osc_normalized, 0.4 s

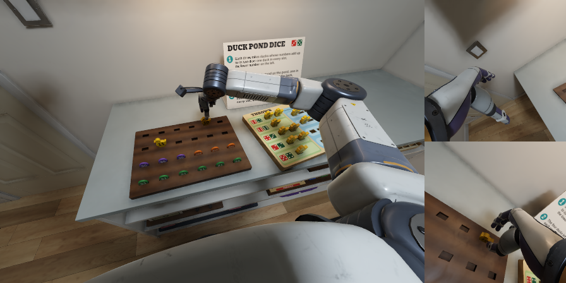R 596 -111 884, -1 0 -100, 100 0 -1, 35, tips 15 22 125, 24 72 125, 7 72 125, -10 41 66, -22 40 59. L 607 380 1218, 0 0 -100, -100 0 0, 96, tips 15 12 123, 21 -106 124, 4 -106 125, -13 -107 122, -28 -104 102. Base. Head -15 51. Camera 123 -19 1285, 61 -16 -78, -25 -97 0

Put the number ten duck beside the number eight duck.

[0.001, 0.002, -0.113, 0.000, 0.000, 0.000, 0.48, 0.000, 0.040, 0.000, 0.001, -0.026, -0.003, 0.000, -0.029, 0.003, 0.000, 0.000, 0.000, 0.000, 0.000, 0.000, 0.000, 0.000, 0.000, 0.000, 0.000, 0.000, -1.00, 0.000, 0.000, 0.000, 0.000, 0.000, 0.000, 0.000, 0.000, 0.000, 0.000, 0.000, 0.000, 0.000, 0.000, 0.000, 0.000, 0.000, 0.000, 0.000, 0.000]
